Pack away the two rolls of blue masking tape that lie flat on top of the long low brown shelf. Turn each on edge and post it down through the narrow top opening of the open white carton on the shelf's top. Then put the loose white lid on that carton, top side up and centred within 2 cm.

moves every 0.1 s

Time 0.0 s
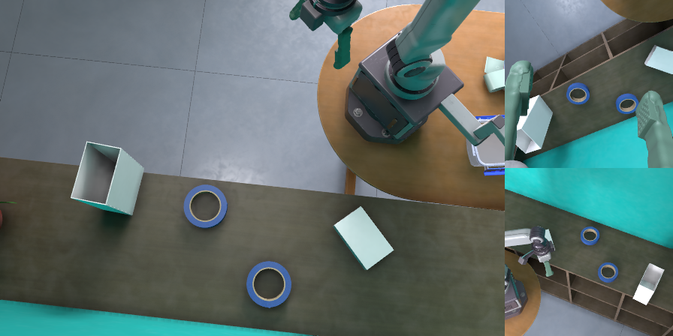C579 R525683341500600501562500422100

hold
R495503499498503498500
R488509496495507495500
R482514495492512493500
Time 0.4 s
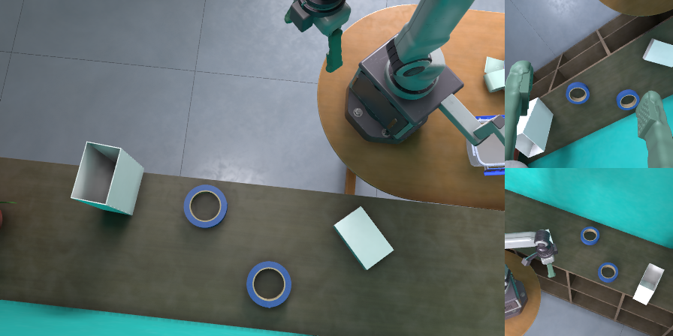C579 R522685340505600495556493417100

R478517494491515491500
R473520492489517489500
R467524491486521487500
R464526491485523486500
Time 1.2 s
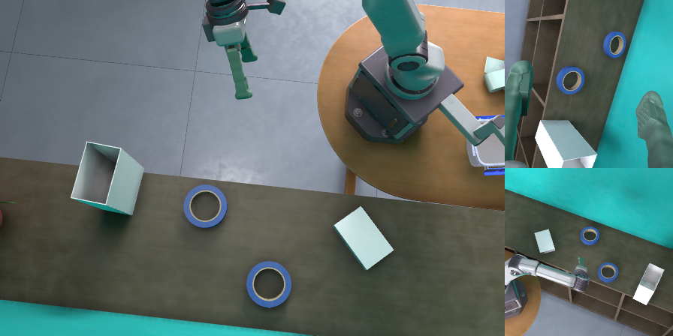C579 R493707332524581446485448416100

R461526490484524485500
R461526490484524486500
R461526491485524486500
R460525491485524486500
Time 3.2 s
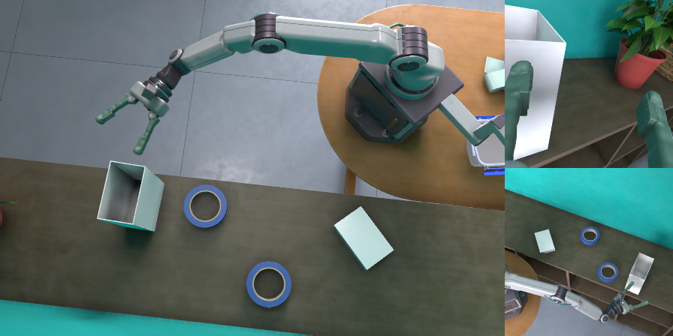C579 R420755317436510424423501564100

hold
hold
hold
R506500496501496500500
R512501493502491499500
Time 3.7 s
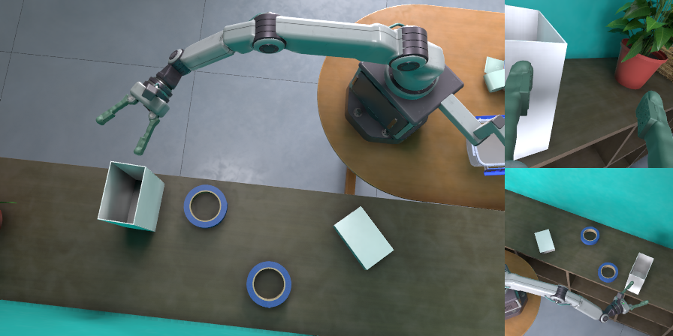C579 R421755317438511422422500562100

R520501488503484499500
R526502485504480498500
R524502488504483498500
R516502492503488499500
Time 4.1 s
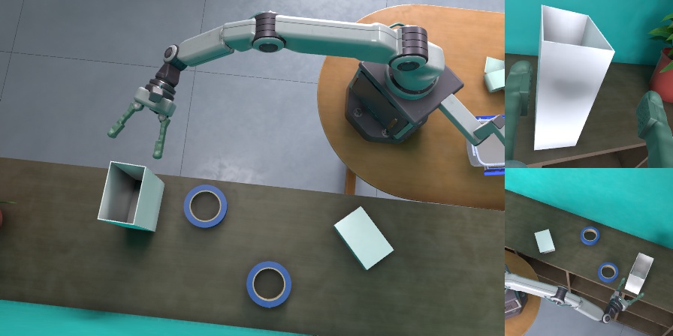C579 R431756311459516410409500541100

R508501496501493499500
hold
R500500500500500500500
hold
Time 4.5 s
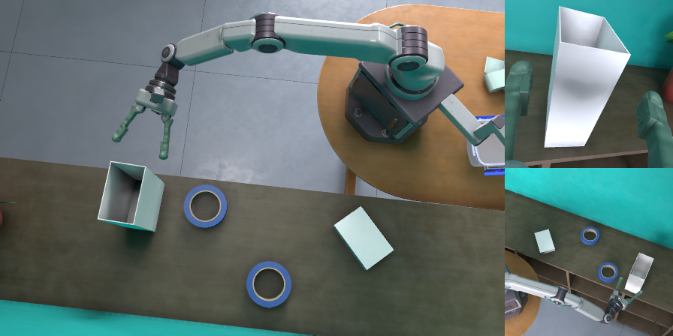C579 R433756310465518408407500536100

hold
R497501492
R494502484
R492504479
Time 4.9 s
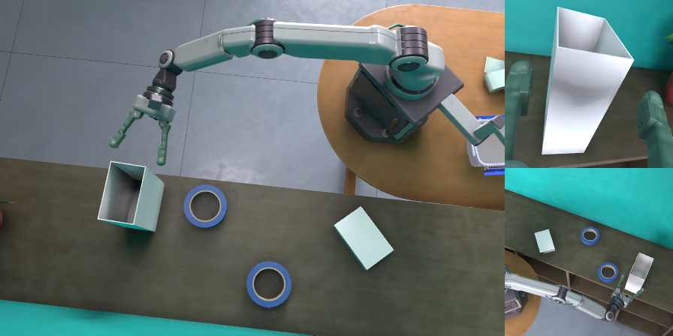C579 R431756306465518408407500536100

R491504478
R492504481
R494503485
R495502490
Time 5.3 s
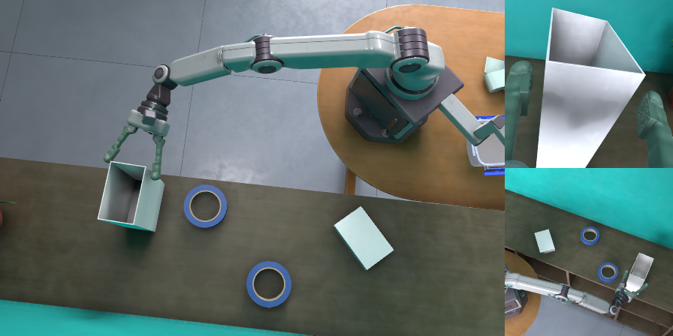C579 R428758298464518408407500536100

R497501494
R499500497
hold
hold
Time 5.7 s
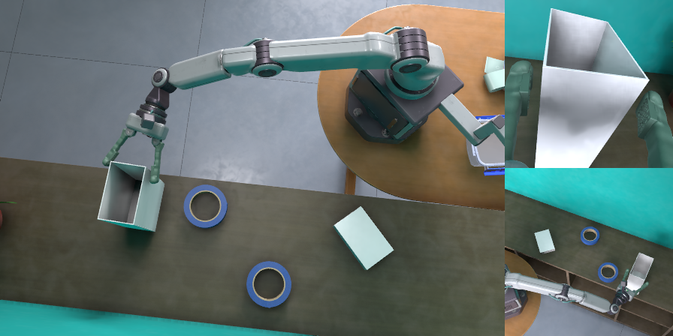C579 R427758297464518408407500536100

R499500501500500500479
hold
hold
hold
hold
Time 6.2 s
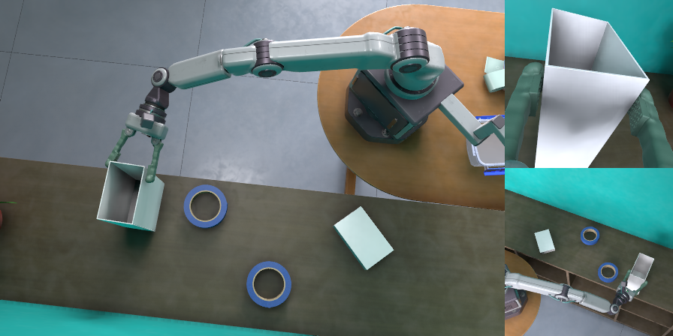C579 R427758297464518408407500536082

hold
R500497501499503500496
R500494503499507499500
R500494505500511499500
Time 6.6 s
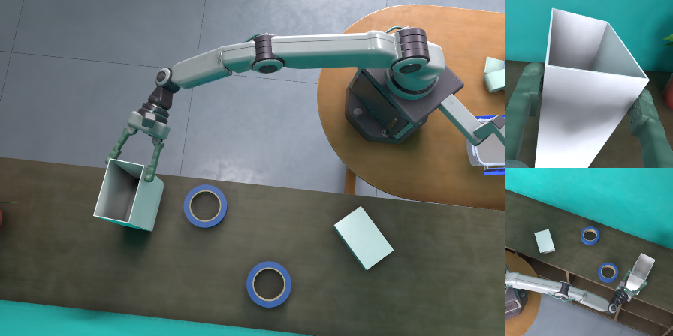C579 R427757298458517411410501543081

R500497506500514500500
R500500506500515500500
R500501506500515500500
R500500506500515500500
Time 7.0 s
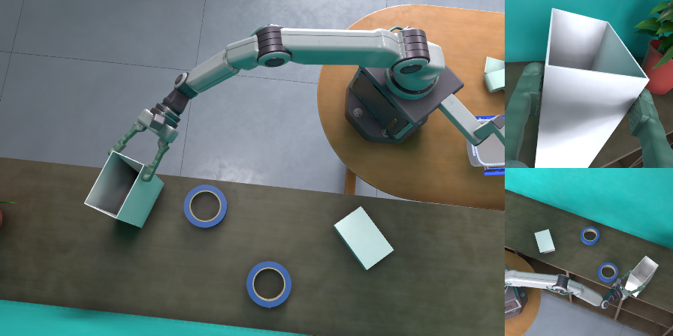C579 R427757301439517423422500562081

R500500506500514500500
R500502504500511499500
R500504503500508499500
R500504502500505500500
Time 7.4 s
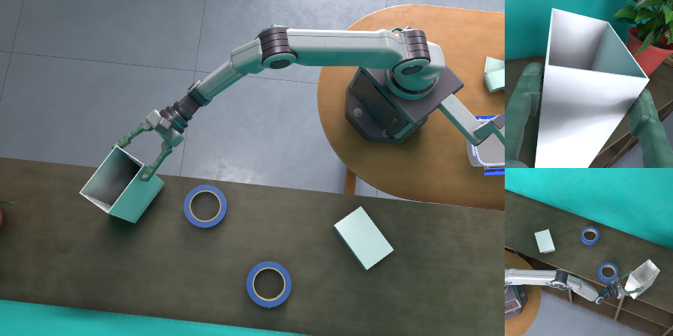C579 R427758303428518433432501573081

R500504500
hold
hold
hold
R500502500500501500518
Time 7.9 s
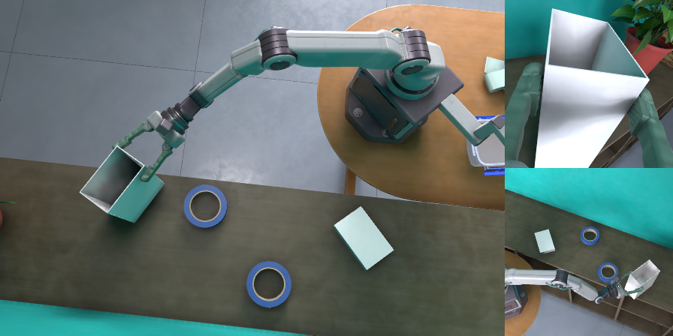C579 R427758303427517433432500574081

hold
hold
hold
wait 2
R505498506
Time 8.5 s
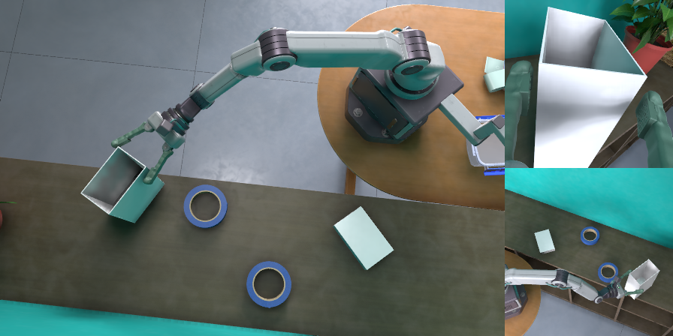C579 R427759303427517434433500574099

R513498511500499499500
R526500513501497496500
R538505509502494491460
R546516495504489483460
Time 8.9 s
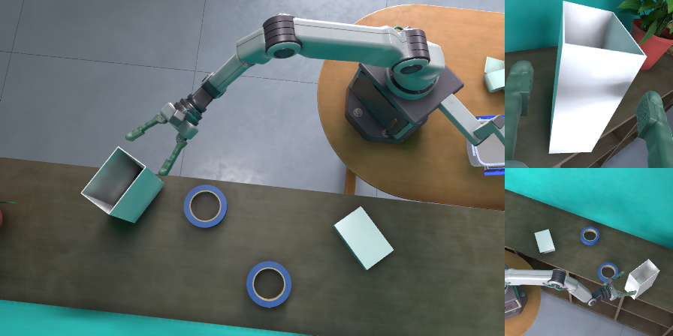C579 R438759307431523431430504571099

R550528480508485476460
R549536476513484473460
R545540480517486474475
R534540488522490479500
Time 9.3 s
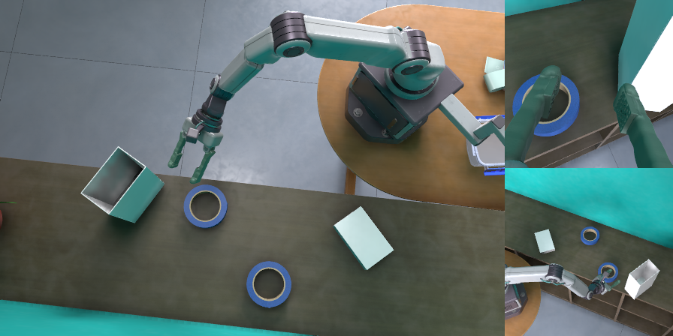C579 R459773299461556427421520558047

R524539493525493484500
R510534495525496492500
R497528496523498498500
R491518497517500502500
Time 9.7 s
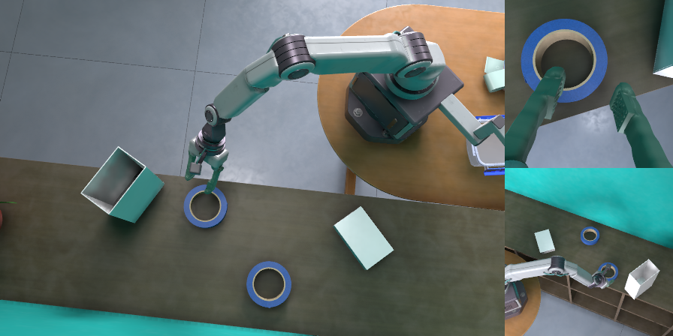C579 R464788297474583450419510558046

R491509497511501504500
R495503498506500503500
hold
R500500500
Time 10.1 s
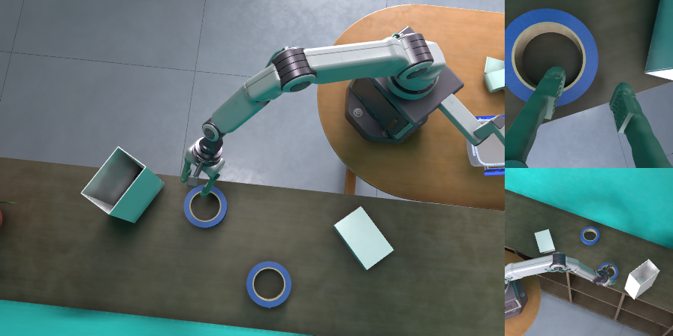C579 R461790296471587460419500559046

hold
hold
R498505497
R496512494
R495517492
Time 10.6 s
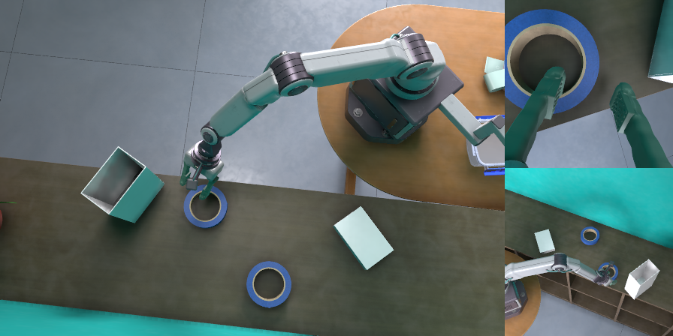C579 R460793294471587460419500559046

R493519491500501500500
R493517492
R495514494
R497509495
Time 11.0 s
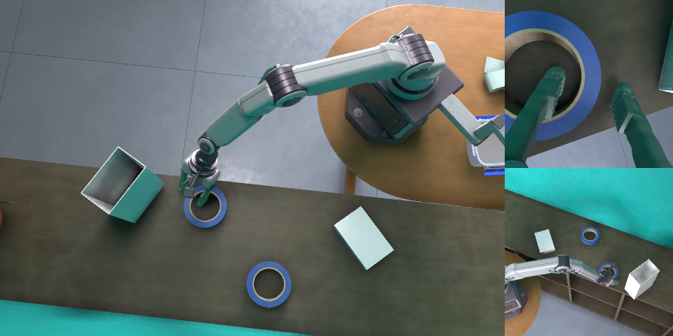C579 R458800291471587460420500560046

R498506496
R498503498
hold
hold
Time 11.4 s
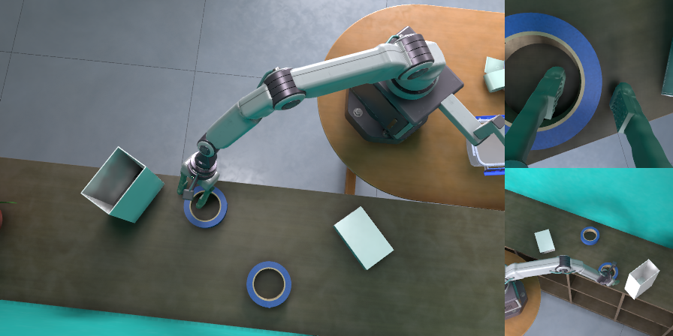C579 R457802290471587460420500560046

R500500500499500500466
hold
R500500501500500500500
hold
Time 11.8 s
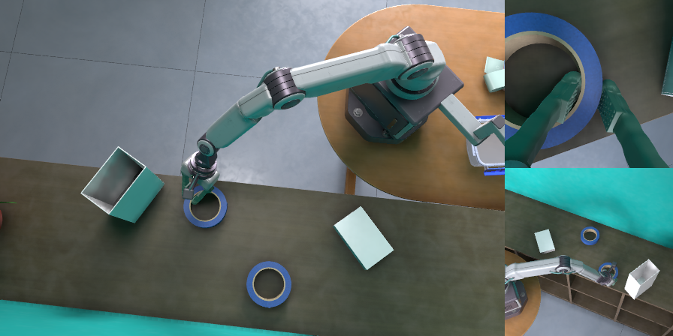C579 R457802291470586459420501559015

hold
R500500499500500500495
R500500499500500500495
R500499500500500500504
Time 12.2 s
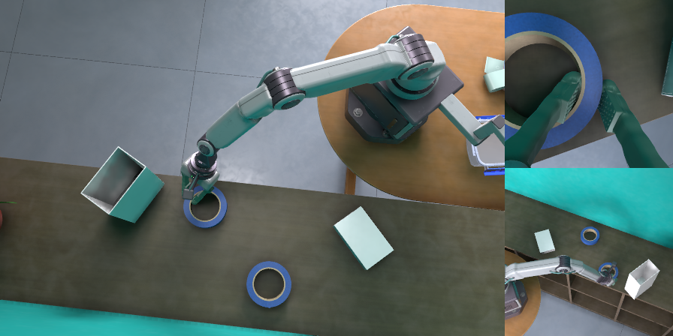C579 R457802290471586459420501560015

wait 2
R500500500
hold
R500494500
R500486499500500501500
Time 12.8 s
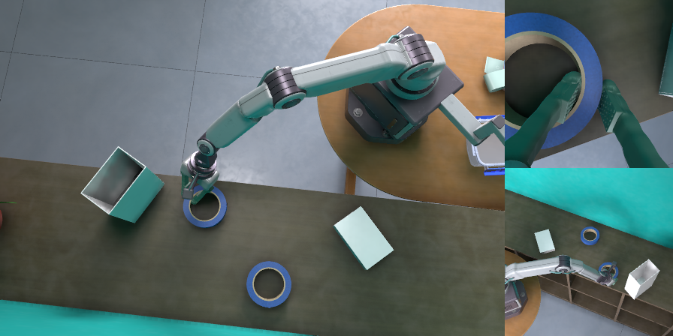C579 R457801291470586459420500560015

R493480494503499507500
R483476488507498515500
R476474483510498522500
R473472479512498526500
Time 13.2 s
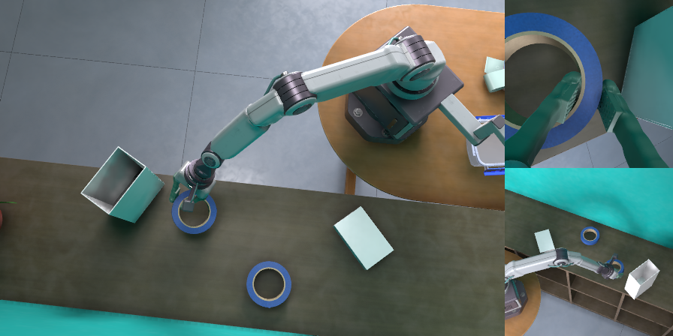C579 R449789285450580468421473556015

R476472478513499527500
R479470477514499528500
R484472477515500528500
R489477478516501527500
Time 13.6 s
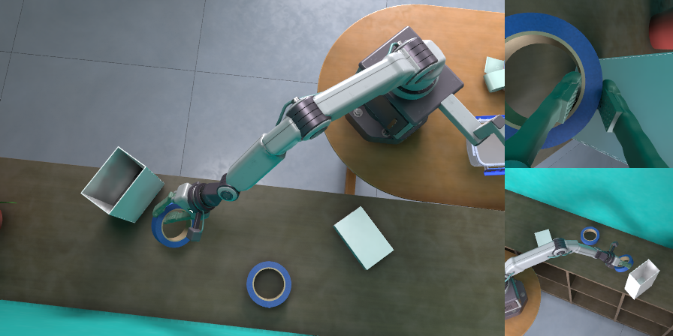C579 R441778275421559483441433544015

R497485479517502525500
R504491481518503525500
R512498483519505524500
R520503485520505523500
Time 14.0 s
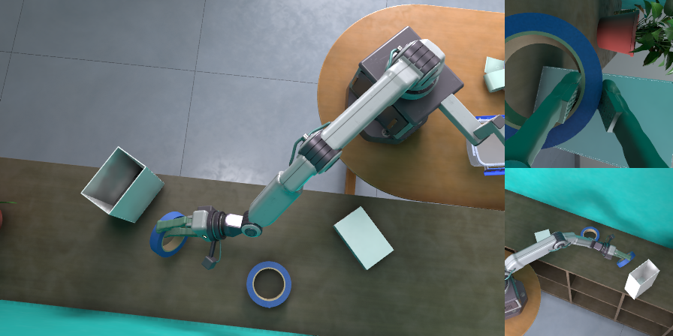C579 R444775267404528500472407524015

R526505489519506521500
R527505492517506518500
R523504495513505514500
R517502497508504509500
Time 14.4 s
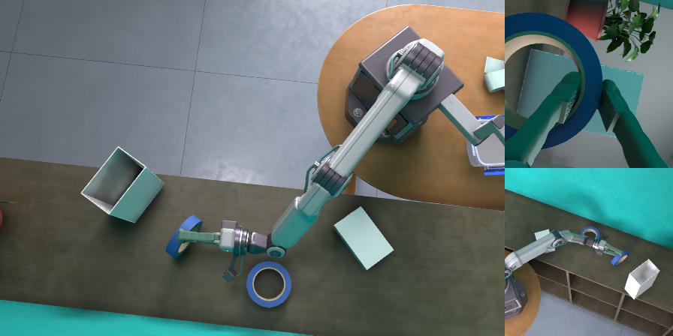C579 R455777264401503511497400503015

R509500499504502505500
R503500500
hold
R500500500
hold
R500501500
